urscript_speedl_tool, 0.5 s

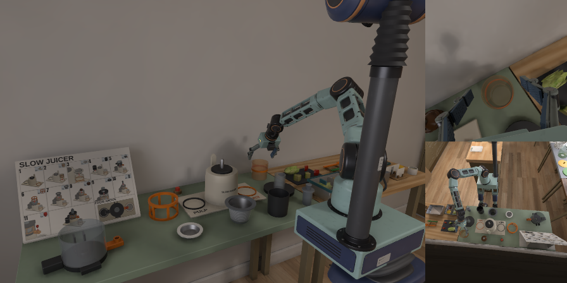R 268 534 1493, -13 80 59, 97 0 22, 120. Base. Camera 1401, 0 29 96, 100 -1 0

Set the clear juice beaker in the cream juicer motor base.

speedl(in_tool([-0.060, -0.005, 0.081, 0.00, 0.00, 0.00]), a=5)
rq_move(33)
set_base([0.000, 0.000, 0.000])
